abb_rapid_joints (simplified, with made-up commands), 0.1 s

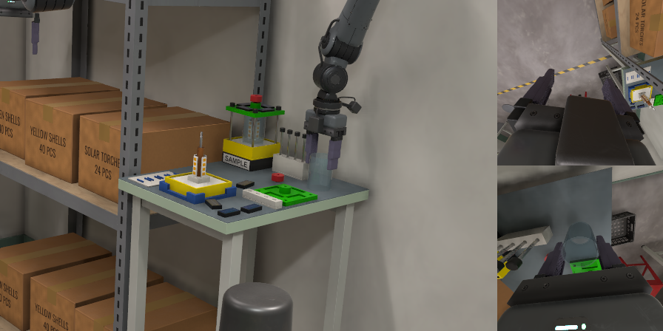R joints 17 57 -76 71 -29 -15 -30, 245 -456 847, 0 0 -100, -86 -51 0, 59. L joints -3 -9 18 107 -34 -103 15, 392 279 1072, 0 0 -100, 0 -100 0, 94. Torso joints 736. Base. Camera -1610 219 1339, 94 -25 -25, -24 -97 8
T_ROB_R: MoveAbsJ [16.8,56.6,-76.4,71.0,-29.2,-15.4,-30.5], v10, fine, tool0;
T_ROB_R: g_MoveTo 59.1;
T_ROB_L: MoveAbsJ [-3.2,-8.8,18.2,106.7,-34.3,-103.0,14.8], v10, fine, tool0;
T_ROB_L: g_MoveTo 94.0;
Set_torso [736.1];
Set_base [0.0,0.0,0.0];

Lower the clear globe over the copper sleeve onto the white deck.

T_ROB_R: MoveAbsJ [17.3,57.9,-77.0,73.8,-29.6,-16.6,-32.1], v150, fine, tool0;
T_ROB_R: g_MoveTo 54.2;
